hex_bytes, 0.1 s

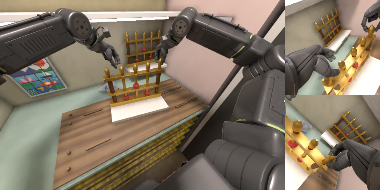R 96 209 501, 2 100 1, -46 0 89, 18, tips 12 24 104, 20 55 105, 5 54 105, -8 36 48, -18 35 43. L -124 193 436, 32 95 0, -5 2 -100, 32, tips 13 -17 104, 19 -61 106, 5 -62 105, -8 -34 55, -18 -33 50. Base. Camera 489, 0 67 74, 100 0 0

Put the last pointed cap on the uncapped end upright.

7FA7FE815800800800F958008008008008008008008008008008008008008008008008008008008008009B5800800800800800800800800800800800800800800800800800800
